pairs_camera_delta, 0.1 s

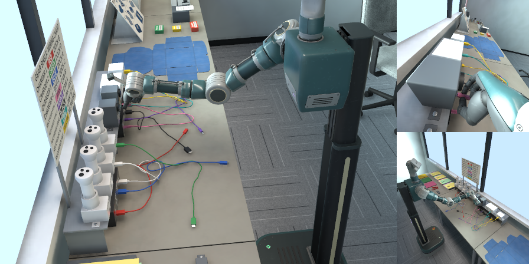R -311 -109 2023, -36 73 58, 15 -57 81, 1, tips 16 35 106, 18 56 109, 7 45 63, -10 43 55, -22 42 51. Base. Camera 1168, -5 -82 -57

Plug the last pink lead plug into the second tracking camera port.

position x=+6 y=+0 z=+1 rotation rx=+0.2 ry=-3.7 rz=-0.8 grip=+2 thumb thumb_x=+0 thumb_y=-2 thumb_z=+0 index index_x=+0 index_y=+2 index_z=+0 middle middle_x=+0 middle_y=+0 middle_z=+0 ring ring_x=+0 ring_y=+0 ring_z=+0 little little_x=+0 little_y=+0 little_z=+0 | base forward=+0 left=+0 turn_left=+0.1
